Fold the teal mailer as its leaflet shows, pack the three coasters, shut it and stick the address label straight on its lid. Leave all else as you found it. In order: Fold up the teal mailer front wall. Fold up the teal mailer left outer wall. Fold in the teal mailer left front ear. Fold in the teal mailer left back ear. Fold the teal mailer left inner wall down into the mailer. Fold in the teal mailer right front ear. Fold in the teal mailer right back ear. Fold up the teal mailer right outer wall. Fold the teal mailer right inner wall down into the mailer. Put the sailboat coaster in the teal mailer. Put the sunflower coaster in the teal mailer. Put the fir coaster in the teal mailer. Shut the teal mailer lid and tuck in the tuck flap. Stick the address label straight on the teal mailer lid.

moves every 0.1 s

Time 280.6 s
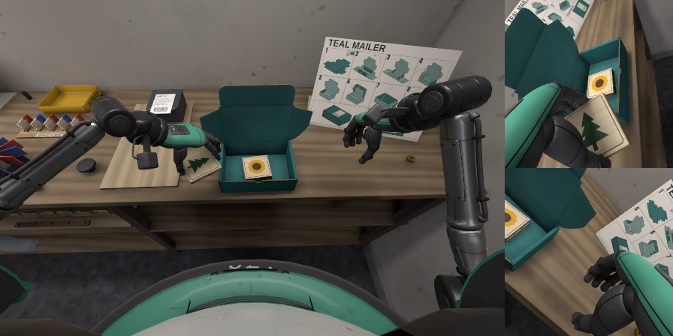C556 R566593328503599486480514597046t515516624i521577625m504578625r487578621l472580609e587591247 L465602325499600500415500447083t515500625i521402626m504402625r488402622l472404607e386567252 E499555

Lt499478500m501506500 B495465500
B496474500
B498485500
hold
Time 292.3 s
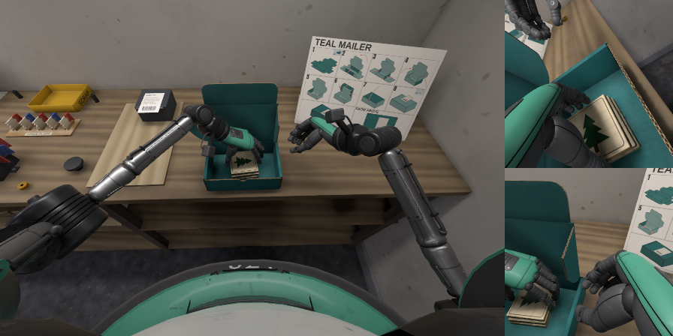C556 R530603342441580505503496600023t515527624i521565626m504565625r488566621l473568609e589592239 L492627346500600500401500484085t515503625i521403626m504404625r488402622l473406607e422578277 E499555

R483502489503487484500t501507499i500496499m500498500 L488454489500492500500t500489500i500511500m500511500r500512500
R484502488503488484500t500501500i501500500m500499500 L475458483500489500500t500491499i500510499m500512500r500511500l500508501
R484502488503488484500t499500500i500501500 L469470485498487499500t500488500i500512500m500512500r500511500l500507501
R484502489502488484500t499498500 L470481491497485496500t500494500i500511500m500506500r500511500l500506500
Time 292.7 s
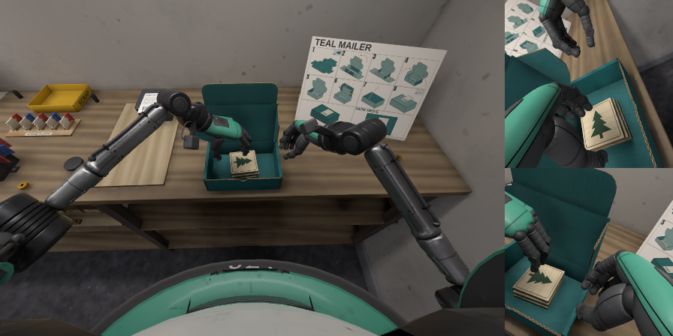C556 R524605337461592500484494599020t515529624i521564625m504564625r488565621l473568609e591590245 L483611341501600500405501468056t515489624i521417625m504419625r488416622l473416609e410575272 E499555

R484503489502488484500 L474488498496483494500t500495500i500505500m500505500r500505500l500505500
R484503489503488485500 L477491500496483493500t500497500i500503500r500504500
R484503489503487485500 L480492501496483493500t500496500
R484503489503487485500 L481493500496483492500i500503500
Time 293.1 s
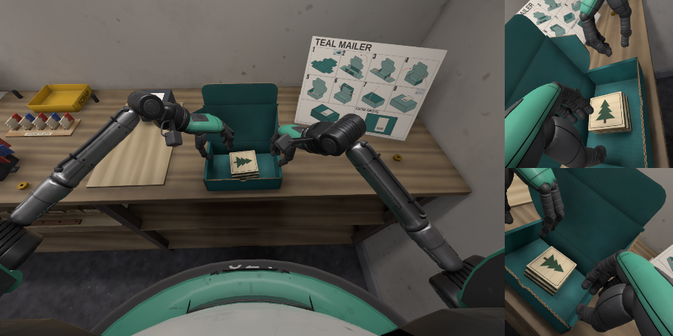C556 R518606333482598498466496594021t515529624i521565625m504564625r488565621l473568609e590589251 L474608340511599497416508446048t515485624i521422625m504422625r488422622l473420609e402575263 E499555

R483503488502488484500 L481494500496483492500t500501500i500501500
R483503488502489484500 L481494500496483492500t500499500
R488502491502492489500 L482495501496483493500
R495501496501496495500 L483495501496483493500t500499500
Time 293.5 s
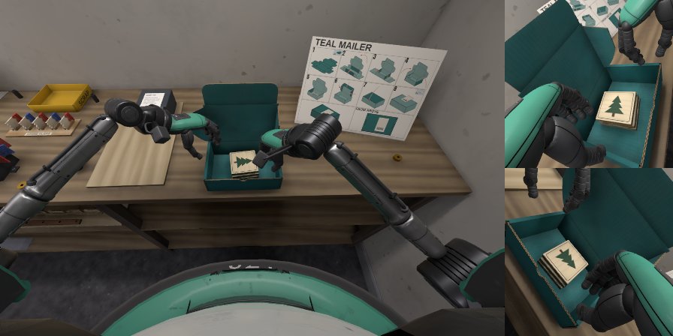C556 R514608329500600500454500589021t515529624i521565625m504564625r488565621l473568609e588588257 L467605340523597496433513427047t515484624i521423625m504422625r488422622l473420609e397574256 E499555

L484495500496483493500
L485495500496482492500
L485496500496482492500
L485497500497483492500
